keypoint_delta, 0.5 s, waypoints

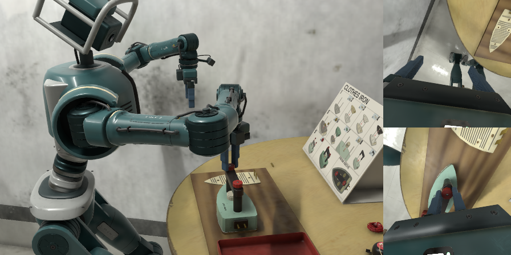R 91 541 1145, 0 100 0, 81 0 58, 25. L -22 458 1538, 0 100 1, 10 1 -99, 110. Base. Camera 1467, -1 35 94, 100 4 0

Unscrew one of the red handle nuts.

R501500499541500507459500494 L500500500 B500500500
